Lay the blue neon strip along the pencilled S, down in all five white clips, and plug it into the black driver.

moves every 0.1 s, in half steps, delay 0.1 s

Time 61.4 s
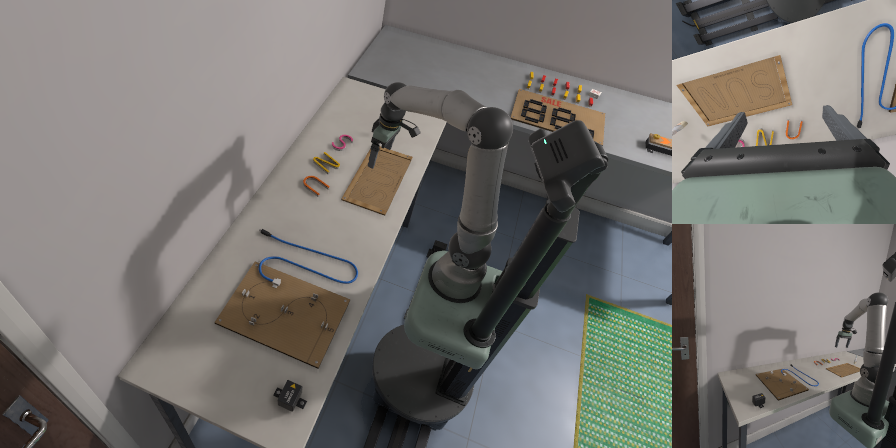C550 R558760543492600498447494415110e604669470

hold
R498500500500498500500
R494504500502494500500
R486510500506484500500
R476514501508472500500
R468518501512460498500
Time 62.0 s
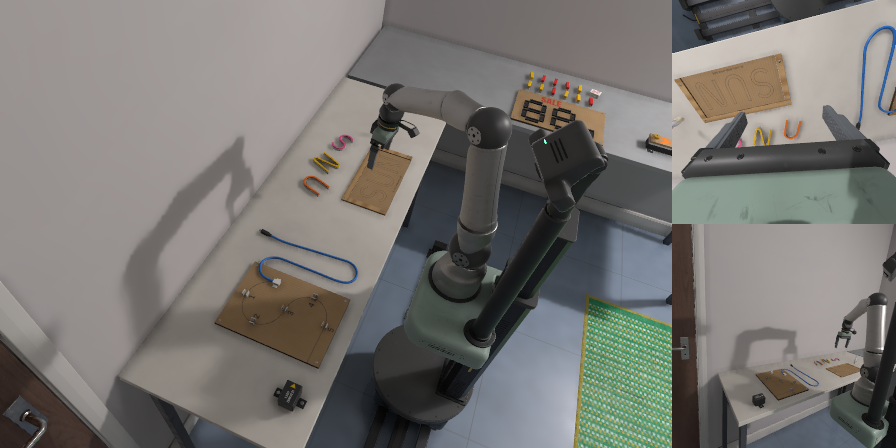C550 R556761543492600500452496412110e604669470

R458524499516450497500
R448528496518440497500e476504497
R440532492520432497500e470504495
R432534486524424495500e468506493
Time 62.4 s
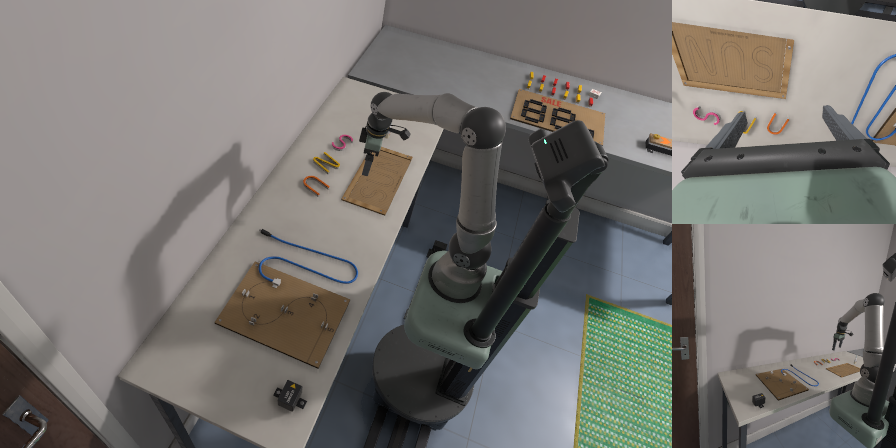C550 R547766543493599508487507401110e599670471

R427532484528416493500e468506491
R419534477528410493500e466508489
R413534467530406491500e466508487
R413532461532402489500e465508483
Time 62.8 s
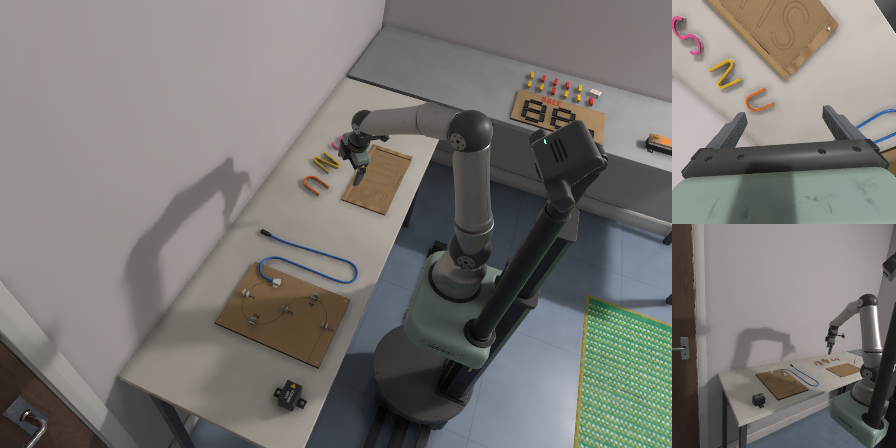C550 R531773539488597521549525416110e592672469

R412530453534400489500e465508479
R412528445534402489500e465508475
R414524437536404489500e467510473
R420524431536408489500e471510471
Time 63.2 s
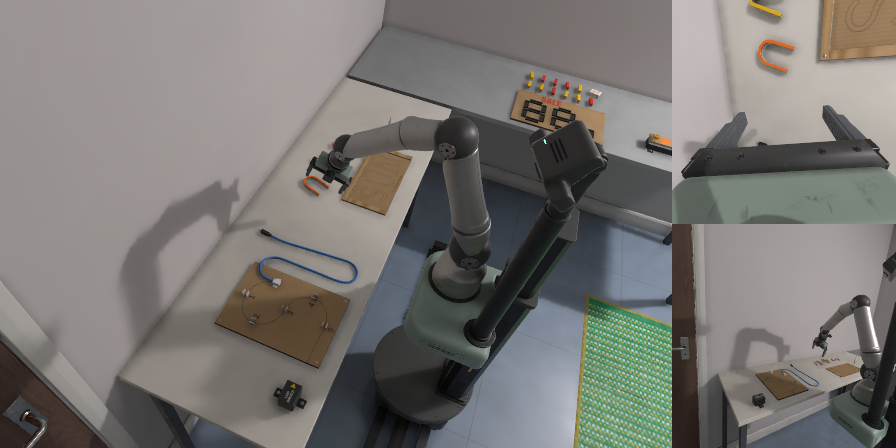C550 R511780529475591532593532480110e584674465

R428520428536414491500e473510471
R436518428534420493500e477508471
R444516428532426493500e479508473
R452514434528436493500e481508475
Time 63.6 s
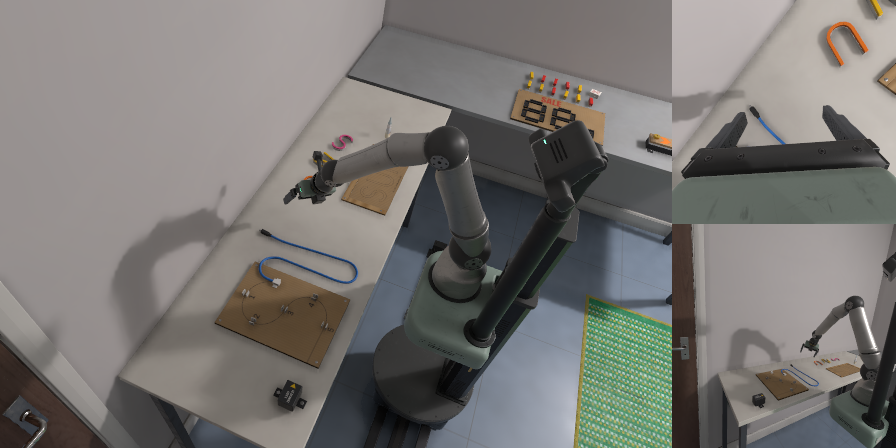C550 R495785513459585534585521549110e578676458

R460510441524446495500
R470508451520456497500
R479506461516468499500
R487504474510480500500
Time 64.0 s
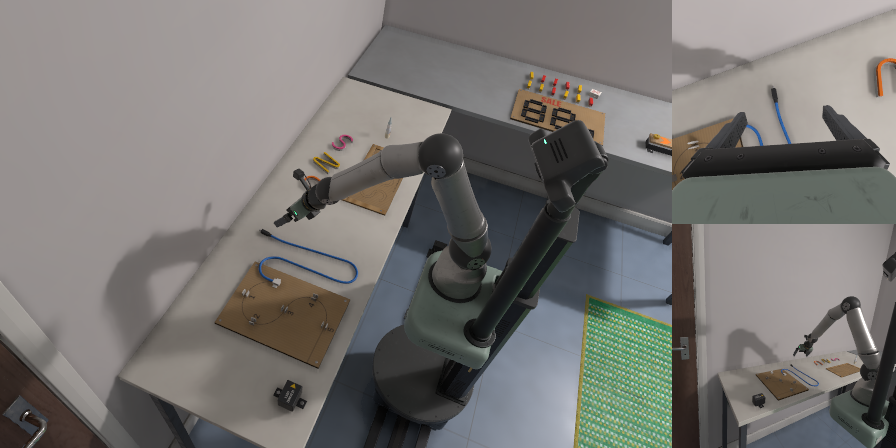C550 R486787500449580531556504583110e574677454

R494502486504490500500
hold
hold
hold
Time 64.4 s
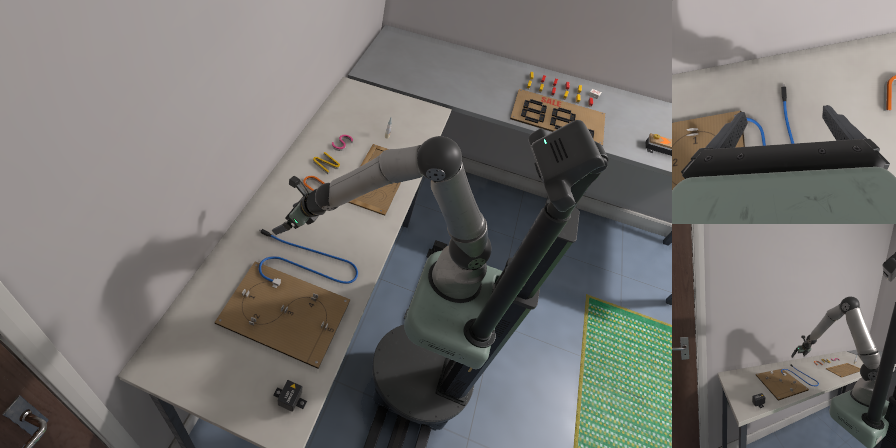C550 R484788496446579529548500588110e574678452

R490510506500500500484
R478522513500500500460
R461538523500500500460
R449552530500500500466
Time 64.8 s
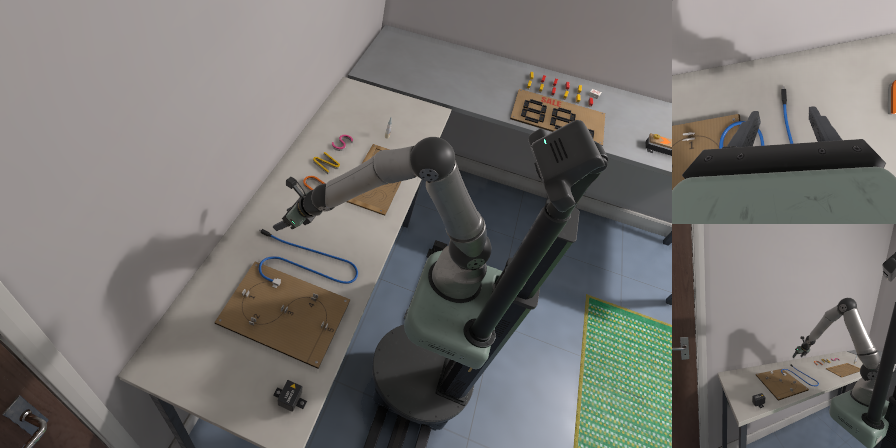C550 R481791498446579529548500588059e571679453

R445560530
R453560526
R471548517
R484534509
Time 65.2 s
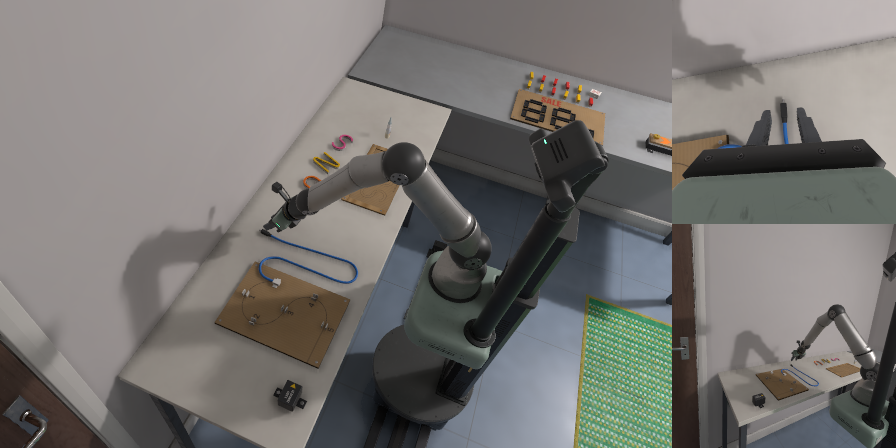C550 R470804504446579529548500588036e556689459

R494518502
R498510500502500500497
hold
hold
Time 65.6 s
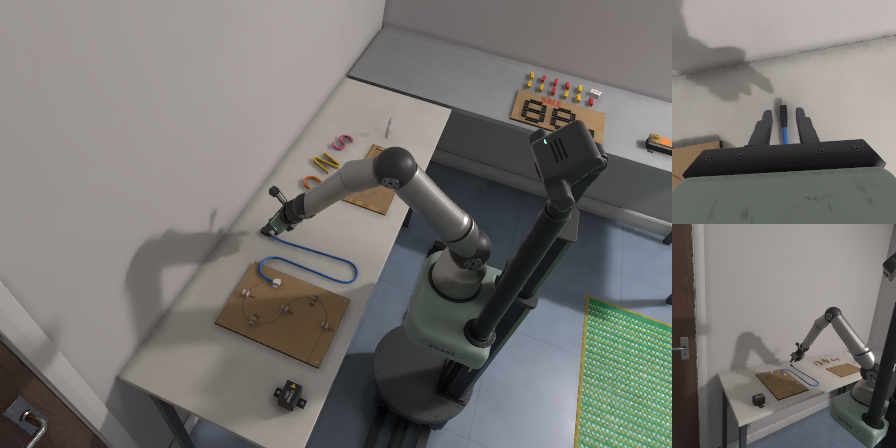C550 R468808505446579530548499588033e552693459

hold
R500500500
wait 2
R498506500
R496514500500500500497
R494524502
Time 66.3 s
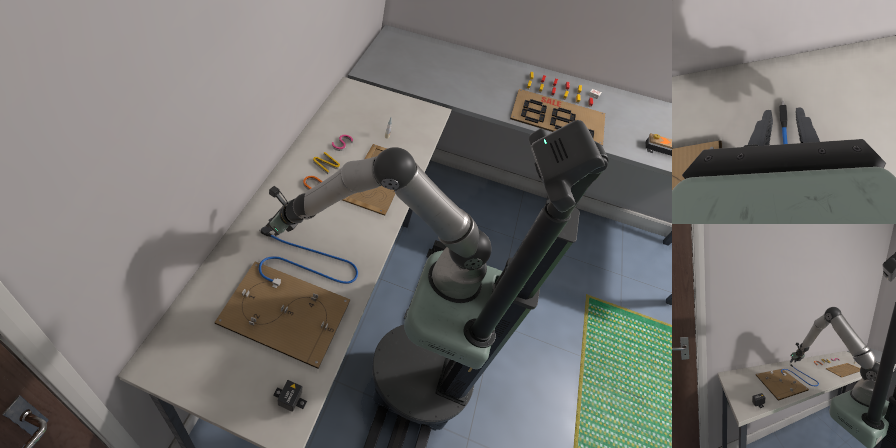C550 R468808505446579530548499588033e551693459

R492530502500502500494
R492530502
R494524500500500500496
R498516502
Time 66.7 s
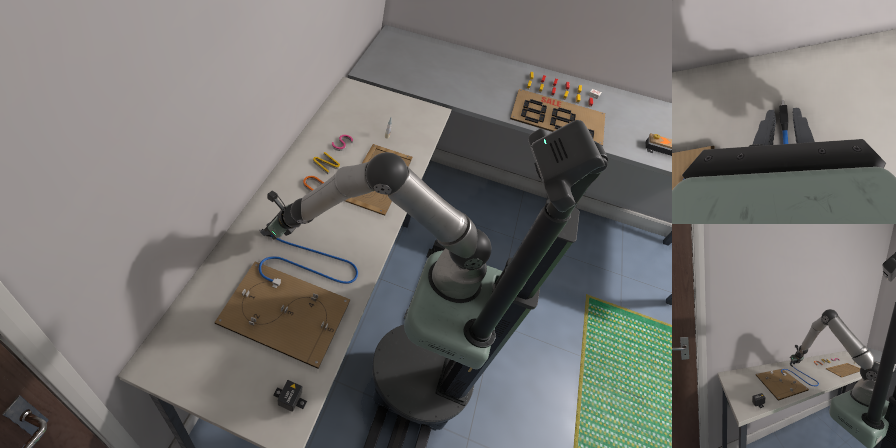C550 R467814505446579530549499587025e547698458

R500510500
hold
hold
R500498500500500500486
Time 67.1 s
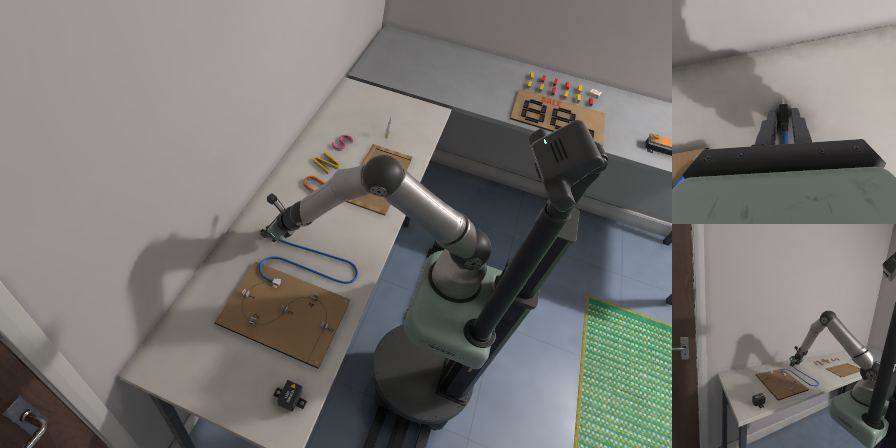C550 R466817505446579530549499587021e546699458

hold
R500500500
hold
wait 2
R500488500500500502500
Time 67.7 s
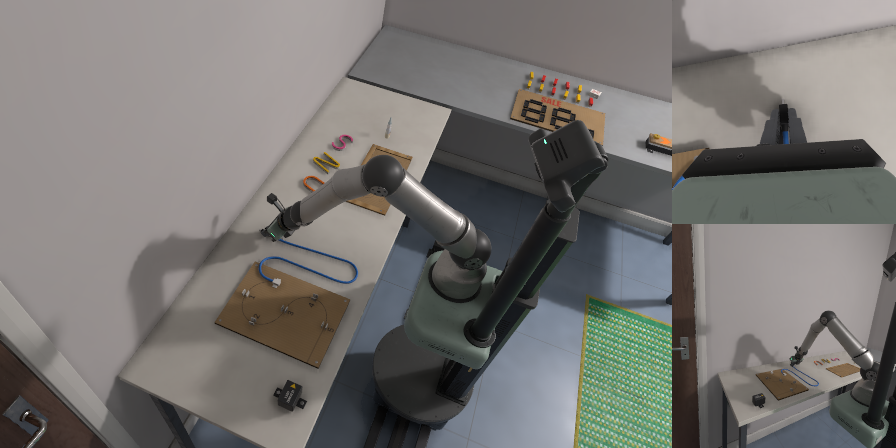C550 R466816506446579530549499587012e546699458

R498472500
R496442498502498504500
R494412496504496508500
R492380486504492510500
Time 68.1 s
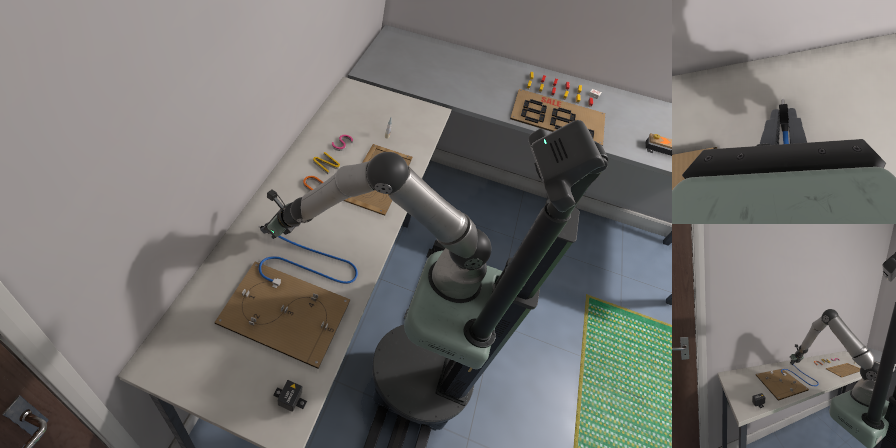C550 R466810505445578530548500588012e549695458

R489360480506488510500
R489348478506486512500
R487344474504484514500
R487340474504484514500
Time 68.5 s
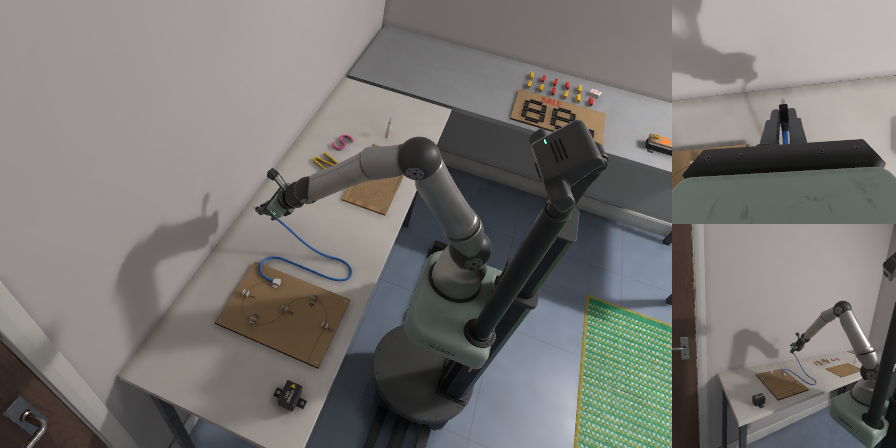C550 R464780501436571529541499591012e567682458

R487340472504484514500
R485342468504482514500
R483344465504482514500
R478348453505482518500
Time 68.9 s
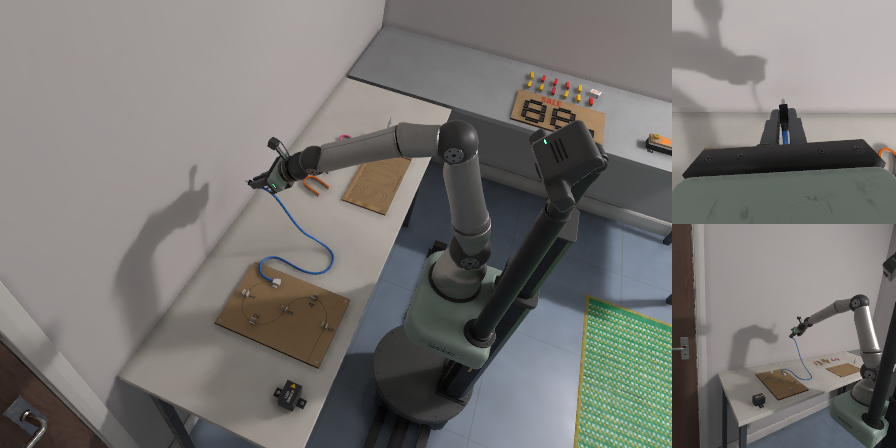C550 R461745495426563522529500596012e586673463

R474352443505482520500
R472354439503480520500
R472354435503480522500
R472354435501480524500
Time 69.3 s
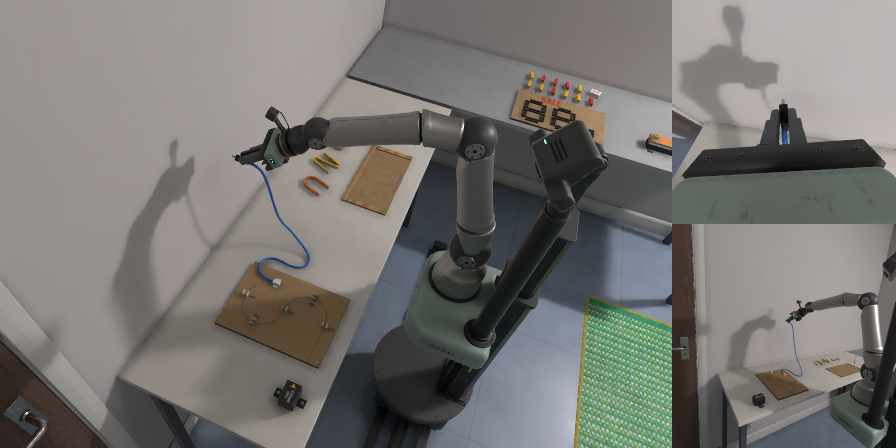C550 R456712484416552513515500599012e594670462

R472356433501480522500
R470362429501480522500
R469370419499480522500
R465388401499480522500
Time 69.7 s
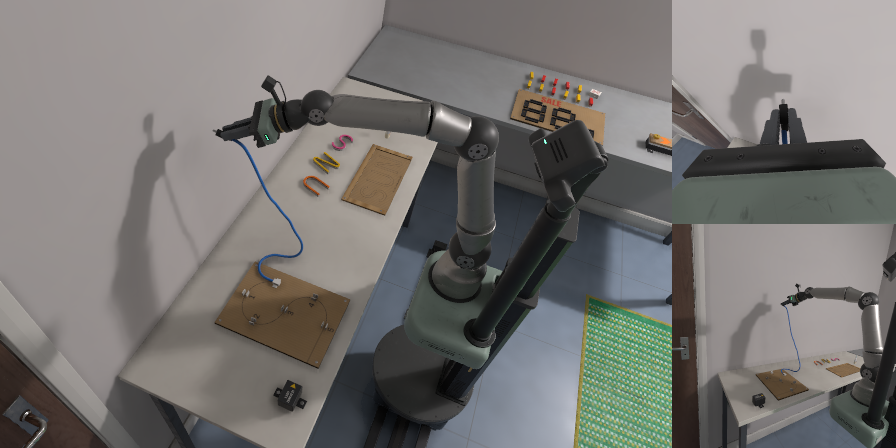C550 R450680469407537500500500600012e594670462

R460408383499480522500
R458426369497480522500
R460436363497480522500
R459456357497478518500
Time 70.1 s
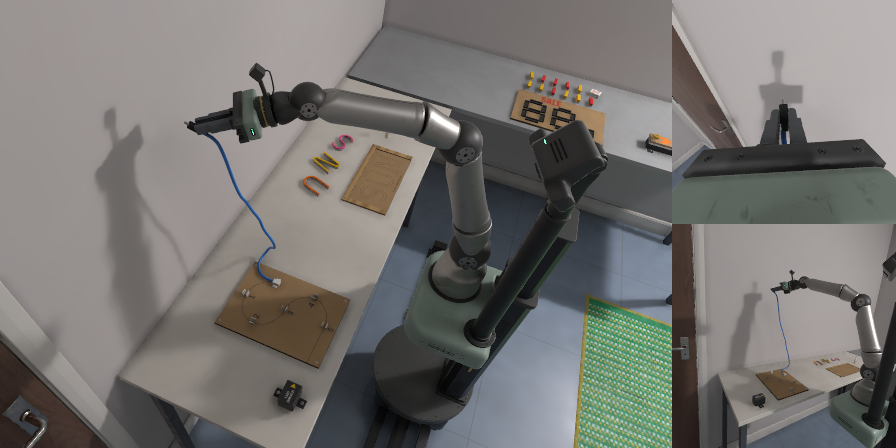C550 R442659444404522485485500599012e584673460

R463482355496478512500
R467516357498478504500
R473544355500478500500
R475560355502478496500
